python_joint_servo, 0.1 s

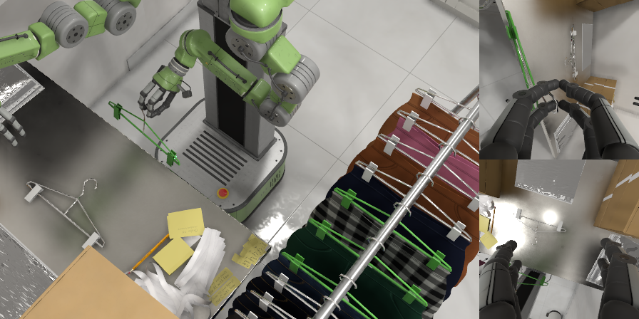R joints 5 50 56 12 69 -148 132, 671 -213 354, 9 12 -99, 30 -95 -9, 126, tips 18 -74 147, 18 74 147, -18 74 147, -18 -74 147. L joints -84 -54 54 112 92 113 24, 299 -27 178, 79 -12 -61, 59 -16 79, 0, tips 18 6 147, 18 -7 147, -18 -7 146, -18 7 145. Torso joints 683. Camera 944 830 1905, -36 -28 -89, -63 78 1
right.servo_j([0.083, 0.874, 0.975, 0.209, 1.200, -2.590, 2.306])
right.gripper.move(0.126)
right.move_thumb(0.018, -0.074, 0.147)
right.move_index(0.018, 0.074, 0.147)
right.move_middle(-0.018, 0.074, 0.147)
right.move_ring(-0.018, -0.074, 0.147)
left.servo_j([-1.474, -0.943, 0.935, 1.953, 1.613, 1.967, 0.416])
left.gripper.move(0.000)
left.move_thumb(0.018, 0.006, 0.147)
left.move_index(0.018, -0.007, 0.147)
left.move_middle(-0.018, -0.007, 0.146)
left.move_ring(-0.018, 0.007, 0.145)
torso.move(0.683)

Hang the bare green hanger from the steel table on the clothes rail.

right.servo_j([0.083, 0.863, 0.975, 0.219, 1.196, -2.586, 2.301])
left.servo_j([-1.394, -0.917, 1.013, 2.031, 1.528, 2.159, -0.001])
left.move_thumb(0.018, 0.004, 0.145)
left.move_index(0.018, -0.003, 0.145)
left.move_middle(-0.018, -0.006, 0.145)
torso.move(0.687)
